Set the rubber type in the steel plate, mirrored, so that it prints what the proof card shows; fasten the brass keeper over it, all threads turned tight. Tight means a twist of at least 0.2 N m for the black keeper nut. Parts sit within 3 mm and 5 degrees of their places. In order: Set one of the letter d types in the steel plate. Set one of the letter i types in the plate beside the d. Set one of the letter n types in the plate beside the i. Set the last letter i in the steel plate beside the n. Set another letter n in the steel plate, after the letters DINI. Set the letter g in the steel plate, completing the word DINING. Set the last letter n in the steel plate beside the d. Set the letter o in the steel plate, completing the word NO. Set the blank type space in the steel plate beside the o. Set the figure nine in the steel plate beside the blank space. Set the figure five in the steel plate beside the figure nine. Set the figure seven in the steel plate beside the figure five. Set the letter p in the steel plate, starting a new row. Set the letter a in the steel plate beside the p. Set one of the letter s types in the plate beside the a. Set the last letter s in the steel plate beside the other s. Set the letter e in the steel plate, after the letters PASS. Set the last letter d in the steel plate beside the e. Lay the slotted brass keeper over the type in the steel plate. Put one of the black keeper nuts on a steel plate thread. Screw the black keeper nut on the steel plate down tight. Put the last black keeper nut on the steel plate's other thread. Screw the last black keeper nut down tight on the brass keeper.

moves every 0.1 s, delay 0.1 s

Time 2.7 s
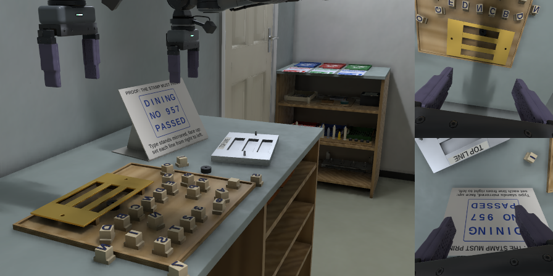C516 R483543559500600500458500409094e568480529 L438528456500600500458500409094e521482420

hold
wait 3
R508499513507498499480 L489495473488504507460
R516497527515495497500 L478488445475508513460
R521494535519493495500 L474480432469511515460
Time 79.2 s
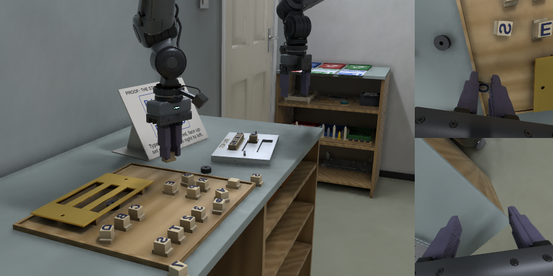C516 R570566619500600500587500549074e624470662 L478576500499600500427499431020e483465440

L539493539498519501500
L544500545498523502500
L544500545498525503500e492512556
L544500544498527504500e495511560
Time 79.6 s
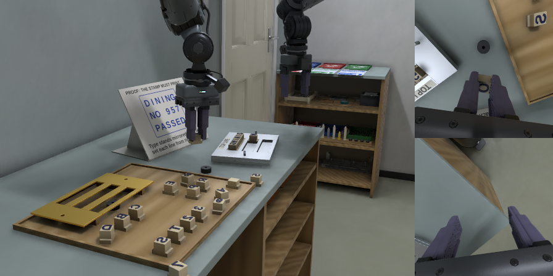C516 R570566620500600500587500549074e624470662 L494573517496600498410496456020e480466453

L543500545499528504500e500511562
L544500545500528503500e506511562
L544500544500526503500e511510562
L543501543500523503500
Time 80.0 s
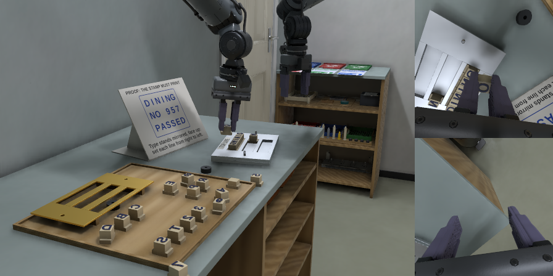C516 R570566620500600500587500549074e624470662 L513572537490599500401490496020e480471480

L539502541500520503500
L529512530500514502500
L517522517500508501500
L507522507
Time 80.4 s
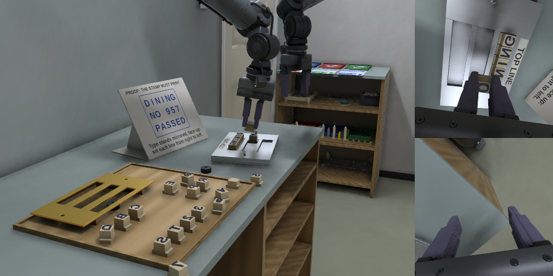C516 R570566620500600500587500549074e624470662 L528576552486599503403486522020e488476503

L502516501501501500500
L500508500
hold
L499500500
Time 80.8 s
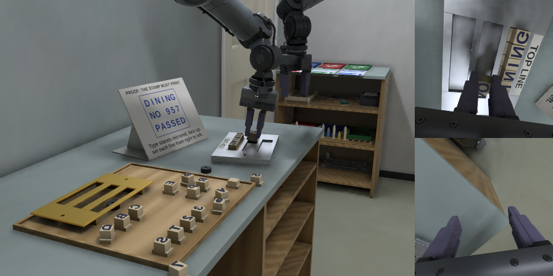C516 R570566620500600500587500549074e624470662 L530582553486599504404486524020e491481504

hold
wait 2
L500502501
L501505502
L502504501
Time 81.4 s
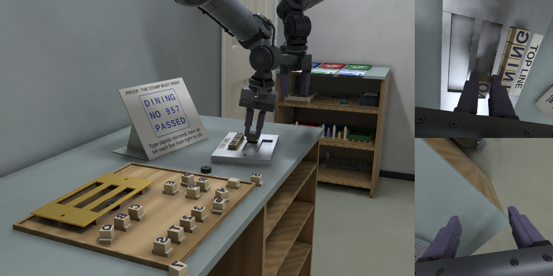C516 R570566620500600500587500549074e624470662 L529583553486599504404486524020e491481504

L503502500499500499500
L502502499498500494500e497497497
L500504500497500489500
L500504501498500490500
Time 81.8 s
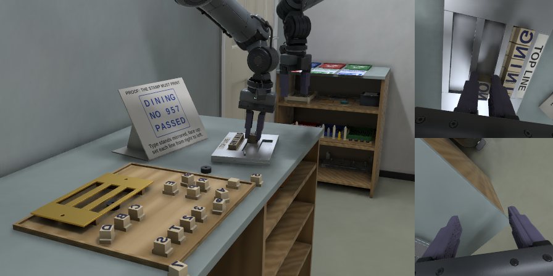C516 R570566620500600500587500549074e624470662 L530584553492600502403492524020e491481504

L500503501499500494500
L500502501
hold
hold
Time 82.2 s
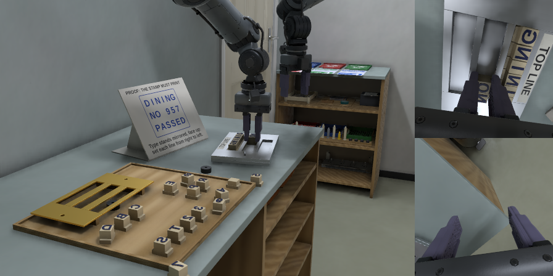C516 R570566620500600500587500549074e624470662 L530585554500600500403500524020e490481502

hold
L500500500500500500510
L500500500500500500509
hold
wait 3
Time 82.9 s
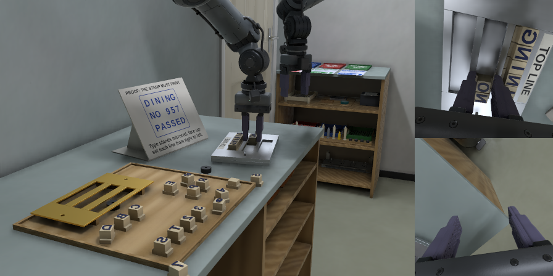C516 R570566620500600500587500549074e624470662 L530585554500600500403500524029e490481502

L499495500
L499486500
L497480489500501500500
L493481469500502500500
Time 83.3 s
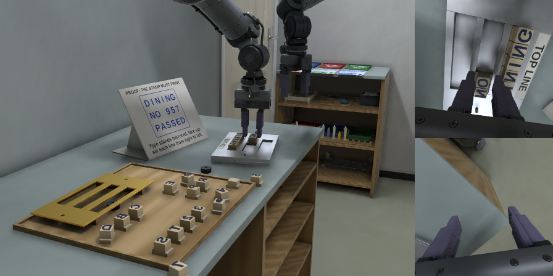C516 R570566620500600500587500549074e624470662 L529581553500600500403500524029e489480501

L489487451500503500500e481486459
L486494441500503500500e482486449
L486499438500504500500e486488442
L486501437500505500500e491488437
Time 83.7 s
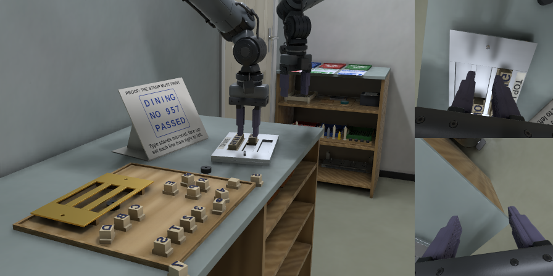C516 R570566620500600500587500549074e624470662 L524576531500600500404499529029e482474485

L486500436500505500500e496484435
L485500436500505500500e503483431
L486500438500505500500e515490421
L486500439500505500500e526491417
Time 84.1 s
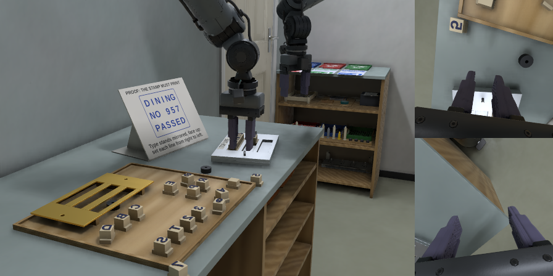C516 R570566620500600500587500549074e624470662 L518576504499600501407499536029e480467456

L488503444499504500500e530491428
L489506453499503500500
L493510469
L496513485
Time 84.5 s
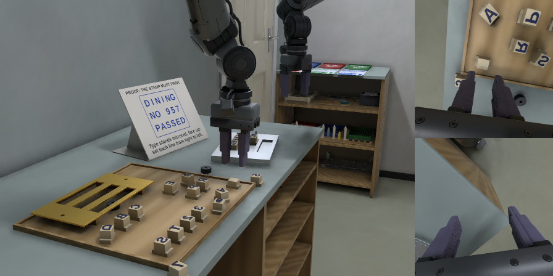C516 R570566619500600500587500549074e624470662 L513578481500600500409500541029e491463425

L499512495
hold
L500501500
hold
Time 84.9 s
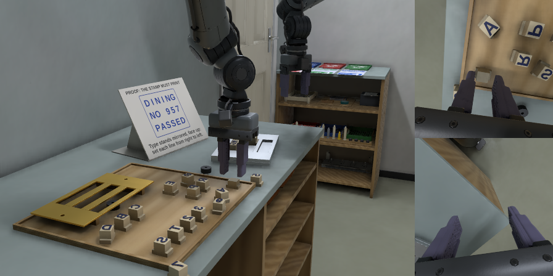C516 R570566620500600500587500549074e624470662 L512582479500600500409500541029e493464422

hold
L500502499500501500500
L500504497500502500500
L500507497500502500500e505505495
L500510498500502500500e505508497
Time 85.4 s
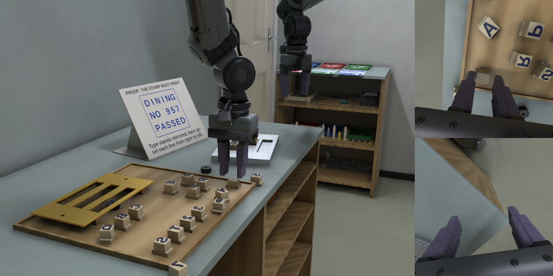C516 R570566620500600500587500549074e624470662 L512583478500600500409500542029e493464422

L500510499
L500507501
L499504500
hold
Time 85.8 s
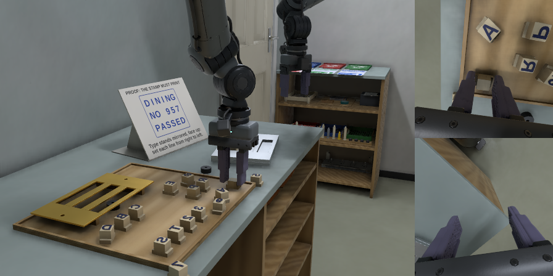C516 R570566620500600500587500549074e624470662 L512587478500600500410500544029e495467422

hold
L501499500500500500484
hold
L500500500
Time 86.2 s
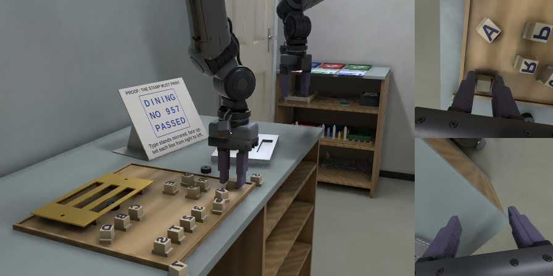C516 R570566620500600500587500549074e624470662 L512587478500600500410500544029e495467422

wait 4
L500500500500500500490
hold
hold
L500492500
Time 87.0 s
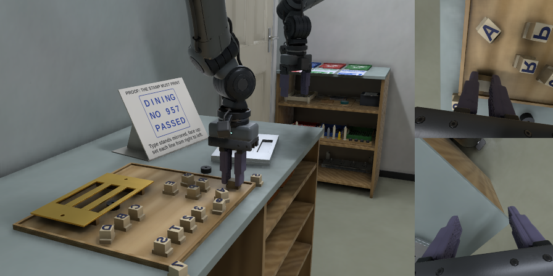C516 R570566620500600500587500549074e624470662 L512587478500600500410500544020e495467422

L500481501
L501470507501499500500
L503465516
L507476534500498502500
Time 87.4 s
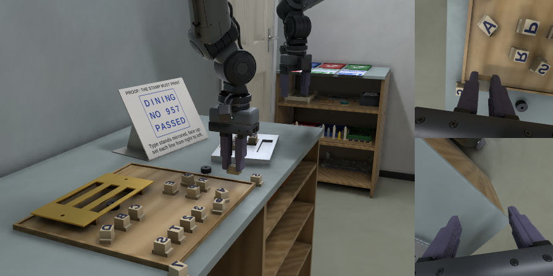C516 R570566619500600500587500549074e624470662 L513577480500600501410499543020e495464420

L511492551500496503500e471519553
L514500560501495503500e471524567
L514500560501495503500e478524571
L514500558501494503500e486524571
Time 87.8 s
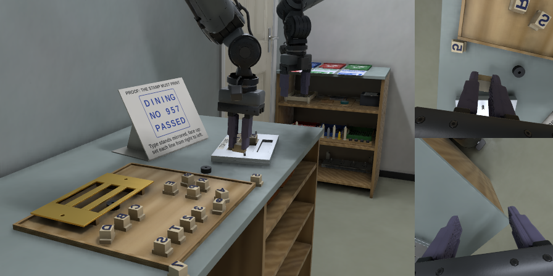C516 R570566620500600500587500549074e624470662 L517573502495600502408495538020e486469439

L513500559502494503500e494521571
L513500560502494504500e500517572
L513500559501494504500e503506577
L514500557501495503500e505495577
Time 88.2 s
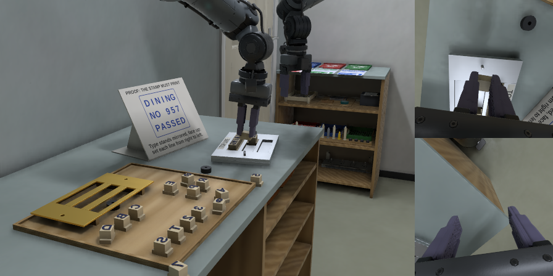C516 R570566620500600500587500549074e624470662 L523573528490599503405490529020e483478470

L512502552501496502500e510492567
L508513536e513502542
L505522520500499501500
L503522507
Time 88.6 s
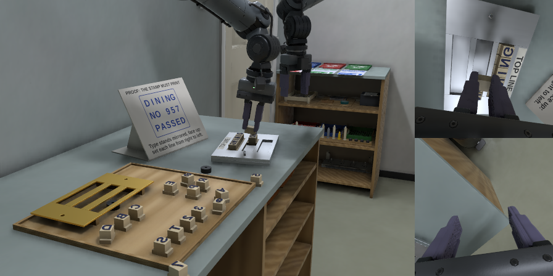C516 R570566620500600500587500549074e624470662 L528577547487599503404487525020e487477498

L501515502
L499508500
hold
hold
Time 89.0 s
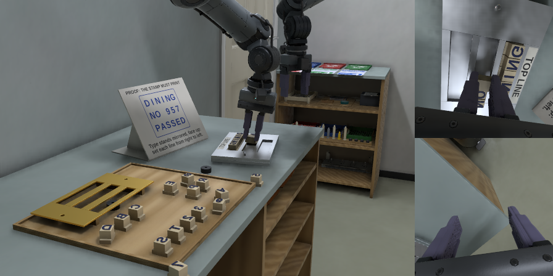C516 R570566620500600500587500549074e624470662 L528582548486599503404486524020e489481499

hold
L501502501
L501504501
L502504501
L503502500500499499500
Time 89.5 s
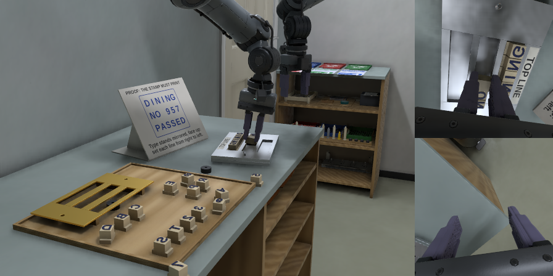C516 R570566620500600500587500549074e624470662 L528583548486599503404486524020e490482499

L502502499499499494500
L501504500497500489500
L500504500498500490500
L500503501499500494500
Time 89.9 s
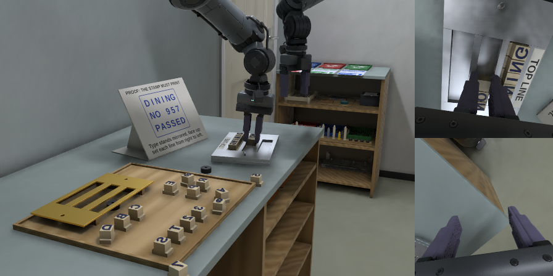C516 R570566620500600500587500549074e624470662 L528585548495600501403495524020e489482497

L500502501
L500502501
hold
hold
